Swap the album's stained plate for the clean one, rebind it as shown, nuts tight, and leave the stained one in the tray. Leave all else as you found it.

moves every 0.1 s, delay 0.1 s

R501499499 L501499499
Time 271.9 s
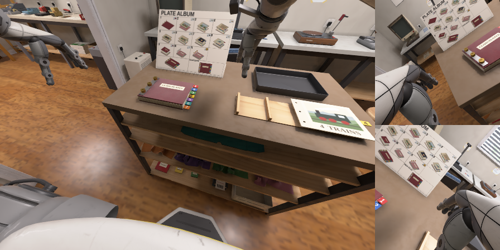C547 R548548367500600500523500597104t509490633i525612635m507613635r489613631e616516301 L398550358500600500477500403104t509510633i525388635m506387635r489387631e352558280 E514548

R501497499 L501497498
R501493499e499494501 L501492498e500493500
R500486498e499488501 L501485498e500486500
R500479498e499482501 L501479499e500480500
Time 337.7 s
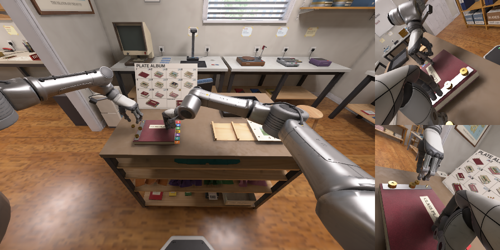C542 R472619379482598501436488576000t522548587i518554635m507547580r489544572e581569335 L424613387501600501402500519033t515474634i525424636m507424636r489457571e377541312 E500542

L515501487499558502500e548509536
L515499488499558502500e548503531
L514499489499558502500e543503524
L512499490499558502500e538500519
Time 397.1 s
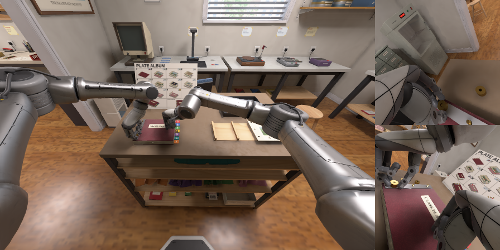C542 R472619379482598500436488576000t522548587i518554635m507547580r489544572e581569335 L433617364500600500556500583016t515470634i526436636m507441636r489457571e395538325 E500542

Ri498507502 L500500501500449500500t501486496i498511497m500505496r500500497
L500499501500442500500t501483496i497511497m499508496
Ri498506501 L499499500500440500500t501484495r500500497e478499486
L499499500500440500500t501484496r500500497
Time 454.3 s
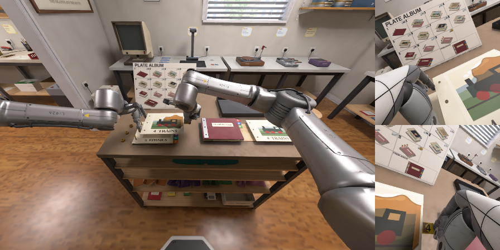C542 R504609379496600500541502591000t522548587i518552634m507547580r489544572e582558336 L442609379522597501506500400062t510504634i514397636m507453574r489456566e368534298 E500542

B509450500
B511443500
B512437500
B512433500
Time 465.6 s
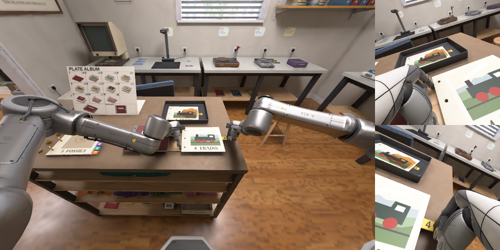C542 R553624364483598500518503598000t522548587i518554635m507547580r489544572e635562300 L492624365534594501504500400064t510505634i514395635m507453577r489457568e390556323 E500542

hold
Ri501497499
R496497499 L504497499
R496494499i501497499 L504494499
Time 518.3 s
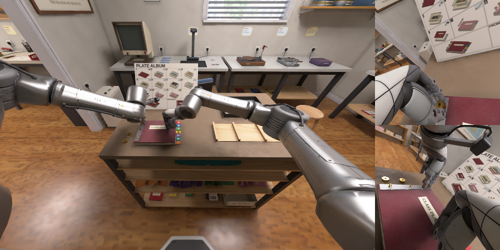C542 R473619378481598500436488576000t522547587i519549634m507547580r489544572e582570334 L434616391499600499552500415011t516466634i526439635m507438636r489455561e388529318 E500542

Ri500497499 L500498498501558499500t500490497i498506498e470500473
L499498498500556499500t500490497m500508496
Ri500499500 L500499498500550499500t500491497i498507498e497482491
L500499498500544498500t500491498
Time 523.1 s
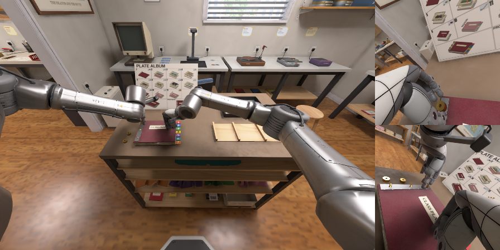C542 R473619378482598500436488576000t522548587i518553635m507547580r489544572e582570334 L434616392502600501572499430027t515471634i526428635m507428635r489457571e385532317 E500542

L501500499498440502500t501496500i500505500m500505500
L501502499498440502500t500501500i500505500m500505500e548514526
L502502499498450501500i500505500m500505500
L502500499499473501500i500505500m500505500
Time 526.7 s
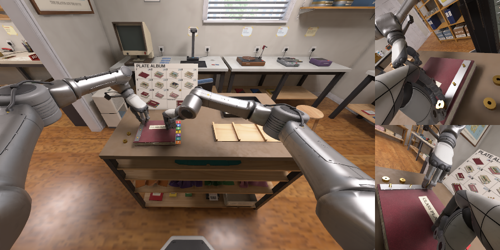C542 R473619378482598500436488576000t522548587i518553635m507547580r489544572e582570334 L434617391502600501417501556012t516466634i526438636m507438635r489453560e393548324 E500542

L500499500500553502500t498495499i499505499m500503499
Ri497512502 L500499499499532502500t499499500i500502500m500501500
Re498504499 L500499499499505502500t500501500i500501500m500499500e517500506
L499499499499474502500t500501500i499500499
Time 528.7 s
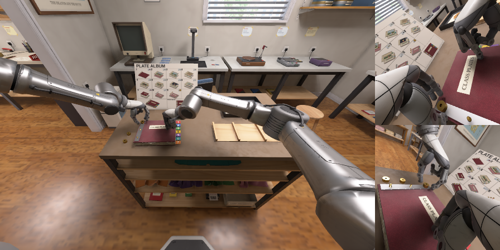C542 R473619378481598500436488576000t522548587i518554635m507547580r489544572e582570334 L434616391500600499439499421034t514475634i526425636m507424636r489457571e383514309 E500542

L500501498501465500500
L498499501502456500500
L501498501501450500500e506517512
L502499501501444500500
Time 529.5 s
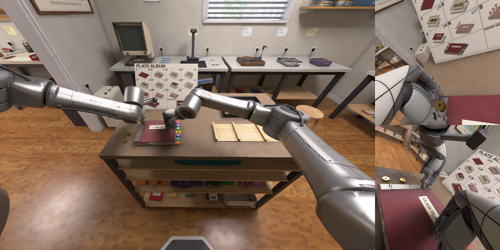C542 R473619378482598500436488576000t522548587i518554635m507547580r489544572e582570334 L434616391502600501565500424029t515473634i525428636m507427636r489457571e385529316 E500542

L501500499499439501500t501494500i500506500m500506500e550507530
L501501498498440501500i500506500m500506500
L501501498498444501500t501495500i500506500m500506500
L502501498498464501500t500499500i500506500m500506500
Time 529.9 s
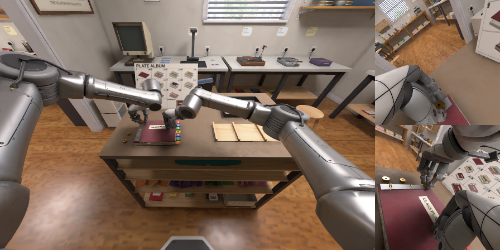C542 R473618378481598500436488576000t522548587i518554635m507547580r489544572e582570334 L434616391501600502600499500016t516467635i526435636m507434636r489457571e402532328 E500542

L501500498498485501500t500497499i500502499m500501499
L501500498t501493498i499503498m499503498r500500499
Lt501488497i499504498m499505497r500500497
L501500499499504500500t501487496i499506498m499506497
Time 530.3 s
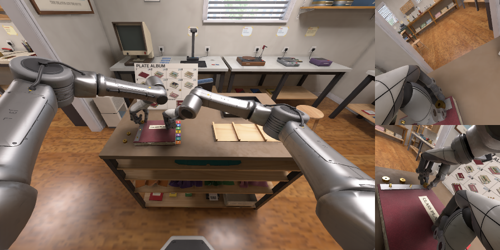C542 R473618378482598500436488576000t522548587i518554635m507547580r489544572e582570334 L434616391500600501597500522014t516466634i526437635m507435636r489457570e409535331 E500542

L501499499499524500500t501488497r500500497e490493495
L500499499500545500500t501489497i498507498m500507497r500500497
L499499498500556500500t501490497r500500497
L499499498500559500500t501489497r500499497e459491477
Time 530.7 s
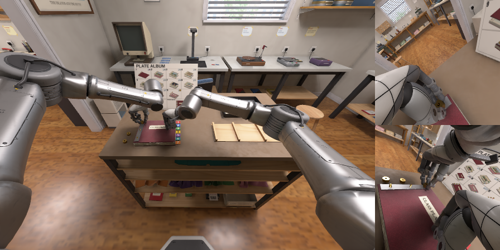C542 R473619378481598500436488576000t522548587i518554635m507547580r489544572e582570334 L434617391500600500598500481012t516465634i526437636m507435635r489457566e404532328 E500542

L500499499500560499500t501489497m500506498r500499497
L500499499500560499500t501489497r500499497e456496470
L500499499500559499500t500489497r500499497
L500499499500559499500t500489497e463499469
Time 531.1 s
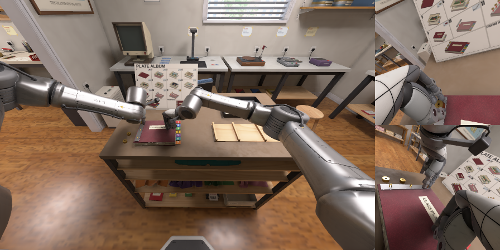C542 R473619378481598500436488576000t522548587i518554635m507547580r489544572e582571334 L434617391499600500551500414013t516465634i525437636m507435636r489456563e387529318 E500542

L499499499500558499500t500489497r500499498
L499499499501556499500t500489497r500498499e482492480
Ri498511502 L500499499500551498500t500489497
L500500499500544498500t500489497e518466504
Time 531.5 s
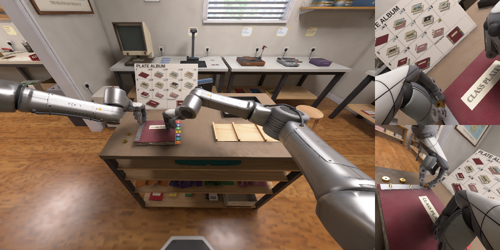C542 R473619378482598500436488576000t522548587i518554635m507547580r489544572e582570334 L435617391499600500473499404013t516465634i525437636m507435636r489454560e376527307 E500542

L500499500501531499500t500489497
L499498501501519500500t500489497e530470513
L499499501500512500500t500489497
L500499501500511500500t500489497
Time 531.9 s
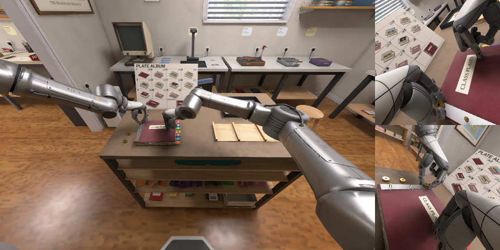C542 R473619378481598500436488576000t522548587i518554635m507547580r489544572e582570334 L434617391500600500437500422013t516465634i525437636m507436635r489453560e383514309 E500542

L501499500500511500500t500489497
L499499500500514500500t500488496i499505498
L499499500500521501500t500488496
L500498500500526500500t500488496
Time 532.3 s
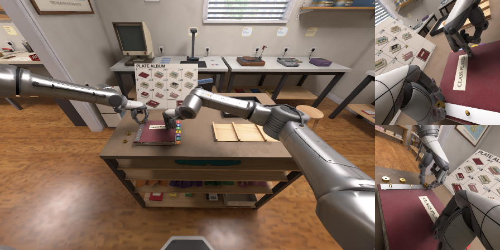C542 R473619378482598500436488576000t522548587i518554635m507547580r489544572e582570334 L434617391500600501424500436013t516466634i525438636m507436635r489453560e380521309 E500542

Ri498510502 L500498500499529500500t500488497
L500498500499532500500t500488497e507530514
L500498501500536500500t500488497
L501498501500542500500t500488497
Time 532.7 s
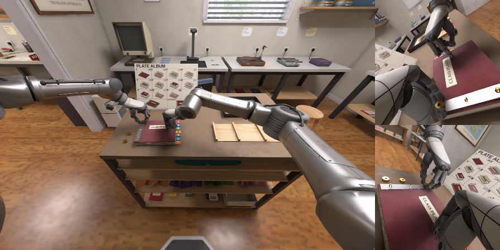C542 R473619378482598500436488576000t522548587i518554635m507547580r489544572e582570334 L434617391499600501404500474013t516465634i526437635m507436636r489453560e377535311 E500542

L500499501499550500500t499488497
L501499501499555500500t499488496
L501499500499558500500t499489497e561520539
L502499500499559501500t499489497e570511536
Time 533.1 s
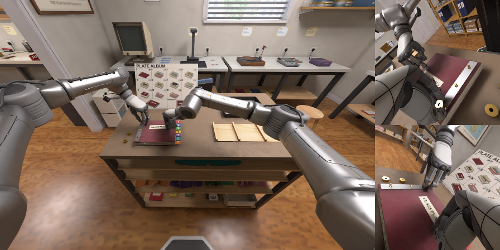C542 R473619378482598500436488576000t522548587i518554635m507547580r489544572e582570334 L434617391501600501410500544013t516465634i526437636m507436636r489453560e389547322 E500542

L502499500499559502500t499489497
L502499499499548502500t499494498i499504499m500503498
L502499498499525502500t500499500i500501500m500501500
Re498505499 L501498498499496502500t500501500i500499500m500499500e506499502
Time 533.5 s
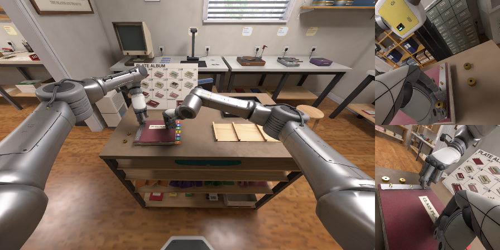C542 R473618378481598500436488576000t522548587i518554635m507547580r489544572e582570334 L434617391501600501462500592014t516466634i526437636m507435635r489453560e411550333 E500542

L500498498500466501500
L499498499500447501500t500500499i500499499m500498500e455492482
L498498498499440500500i500499500m500498500
L499497499500440499500t499504500i500495500m500495500e445484469
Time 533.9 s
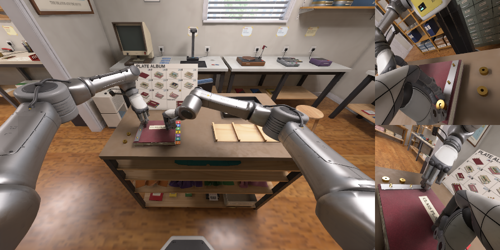C542 R473619378481598500436488576000t522548587i518554635m507547580r489544572e582571334 L434617391499600500422499563017t516468634i526435635m507434636r489453560e402549329 E500542

L500498498500443498500t499508500i499490500m500492500r500502505
L500498498500447498500t499509500i500490500m500491500r500503507
L500498498501454498500t499504500i500494500m500494500r500503507e470477473
L500499499501461499500r500501506
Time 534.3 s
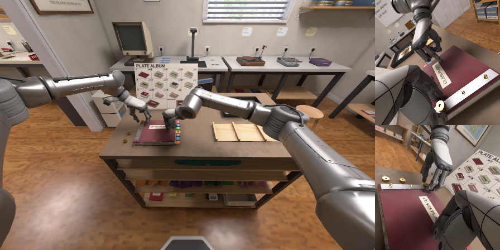C542 R473619378481598500436488576000t522548587i518554635m507547580r489544572e582571334 L434616391499600499401499489034t514475634i526425636m507425636r489456566e382540316 E500542

L500499499501467499500t500498500
L501499499501470499500r500500503
L500499499501472500500e505468495
Ri498510502 L501499499501475500500
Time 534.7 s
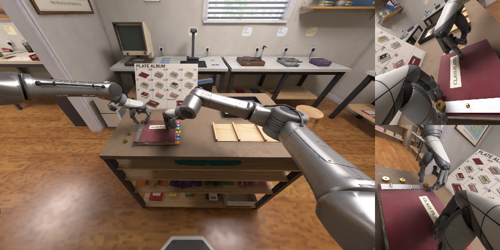C542 R473619378482598500436488576000t522548587i518554635m507547580r489544572e582571334 L434616391500600500416500445034t514474634i526424636m507424636r489456571e377530309 E500542

L501499500501480500500
L501499500501485500500
L500499500500487500500e523474507
L502500498499487500500
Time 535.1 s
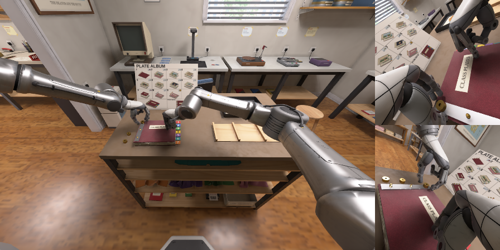C542 R473619378482598500436488576000t522548587i518554635m507547580r489544572e582571334 L434616392500600500434500425034t515474634i526424636m507424636r489456571e383516310 E500542

L502501497499481500500
L500501497500470500500
Ri498509502 L497499500502459500500
L499498501502452500500e495527505
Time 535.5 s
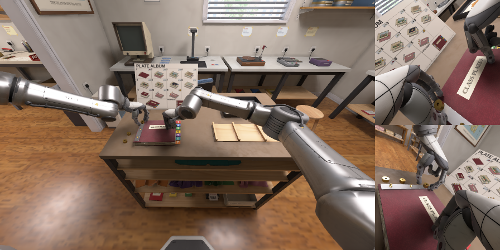C542 R473619378482598500436488576000t522548587i518554635m507547580r489544572e582571334 L434616391499600499463498407034t515474634i526424636m507424636r489456571e378521307 E500542

L501499502501446500500
Ri498509501 L502499501501442500500e527507527
Ri499508501 L501500500500440500500t501497500i500504500m500504500
L501500500500440501500t501495500i500506500m500506500e545502535
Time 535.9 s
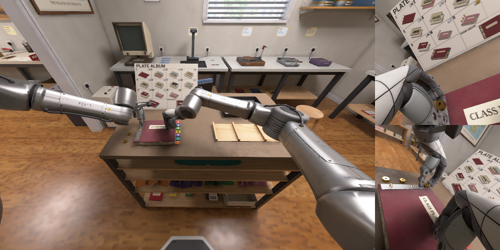C542 R473619378482598500436488576000t522548587i518555635m507547580r489544572e582571334 L434616391501600500538500408034t515474634i526425636m507424636r489456571e380528312 E500542

L501501499499440502500i500506500
L501500499499440502500t501496500i500506500m500506500e550507532
L501500498498439501500t501496500i500506500m500506500
L502500498498439501500i500506500m500506500e546514524
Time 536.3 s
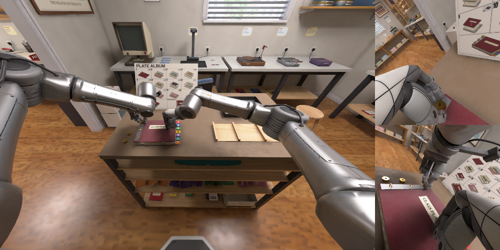C542 R473619378481598500436488576000t522548587i518554635m507547580r489544572e582571334 L434616391501600502595499468021t515469634i526432636m507431636r489456571e396530324 E500542

Ri498509502 L502501498498452501500t501496500i500506500m500506500
L502501498498476501500t500501500i500506500m500506500
Lt500498500i499502499m500502499
Lt501493498i499503498m499504497r500500499
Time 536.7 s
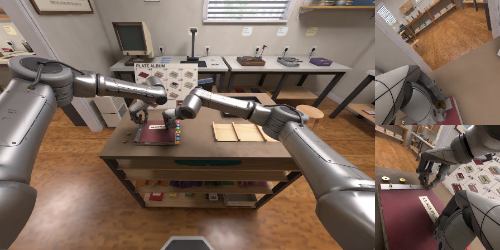C542 R473619378481598500436488576000t522548587i518554635m507547580r489544572e582571334 L434616391500600501598500522015t516468634i526437637m507436637r489456571e408534331 E500542

L502501498499500500500t501488497i498504498m499504497r500500497
Lt501488497i499506498
Lt501490497m500505498r500500497
L501500499499513500500t500491497i499507497r500500497
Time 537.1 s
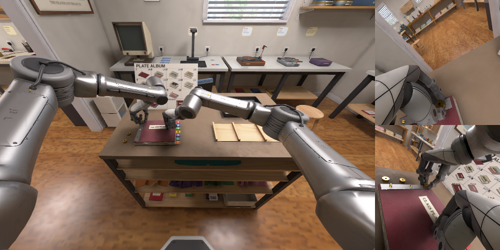C542 R473619378481598500436488576000t522548587i518554635m507547580r489544572e582571334 L434617391500600501597500522012t516465634i526436636m506436635r489456568e409534331 E500542

L500499499499535500500t500491497r500500497
L500499499500552500500t500492498r500500497e470488485
Ri499508501 L500499499500558499500t500491498r500499497
L500498499500559499500t500491498i498506499r500499497
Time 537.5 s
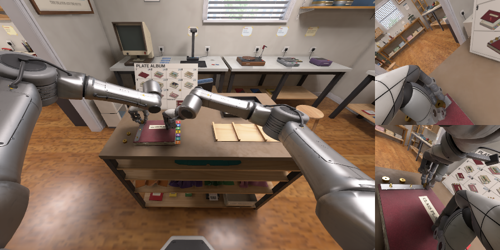C542 R473619378481598500436488576000t522548587i518554635m507547580r489544572e582571334 L434617391499600500596501471012t516465634i526437635m507437635r489456565e402531327 E500542

L500499499500560499500t500491497r500499497e456497472
L500499499500560499500t500491497
L501499498500559499500t500491497i499506498r500499498e461498469
L500499498501558499500t500491498
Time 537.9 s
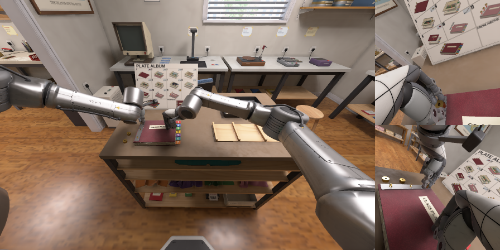C542 R473619378481598500436488576000t522548587i518554635m507547580r489544572e582571334 L434617391499600499541500409012t516465634i526437636m507437635r489455561e385529316 E500542

L501499499501557499500t500491498r500498499e477495477
L501499499500553499500t500491498
L501500498499549499500t500491497
Ri498509502 L502499499500538498500t499491497e525464509
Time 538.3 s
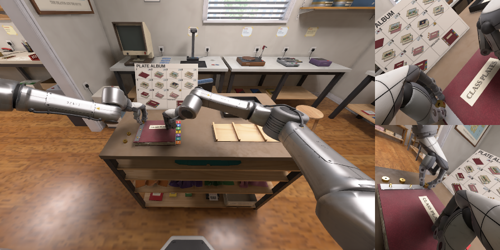C542 R473619378482598500436488576000t522548587i518554635m507547580r489544572e582571334 L434617391499600499465499406012t516464634i526437636m507436635r489453560e376526307 E500542

L501498500501524498500t499492497
Ri498510502 L500498500501514499500t499491497e529473512
L501498500500510500500t499491497e514492508
L502499499500510501500t499491497
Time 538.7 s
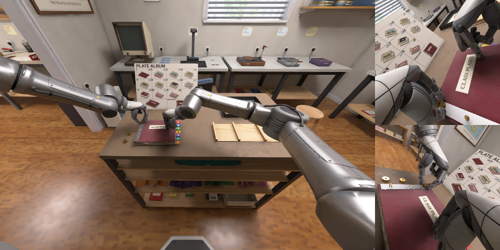C542 R473619378481598500436488576000t522548587i518554635m507547580r489544572e582571334 L434617391501600500436501423011t516465634i526437636m507437635r489453560e385513310 E500542

L501499499500511501500t499491498
L500498499500514500500t499490497m500504498
L500498499500520500500t499492498i499504499m500503499
L501498499500525500500t499492498
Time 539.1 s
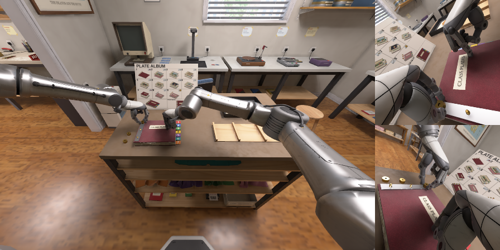C542 R473619378482598500436488576000t522548587i518554635m507547580r489544572e582571334 L434617391500600500423500436012t516465634i526438635m507437635r489453560e380521309 E500542

L501498499500529500500t499491497i499505498m500504498
L501498500500532500500t499491498m500505498e507531514
L501498500500536500500t499491498
L502498500500542500500t499491498i498506498
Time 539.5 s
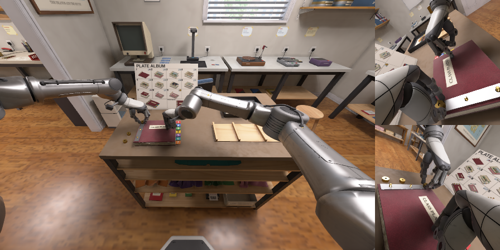C542 R473619378482598500436488576000t522548587i518554635m507547580r489544572e582571334 L434617391500600501404500474012t516465634i526437635m507437635r489453560e377535310 E500542

L501499500499550501500t499491497e540526534
Ri498510502 L501499500500555501500t499491497
L502499500500558501500t499491497
L501499500500559502500t499491497i499505498e568514536
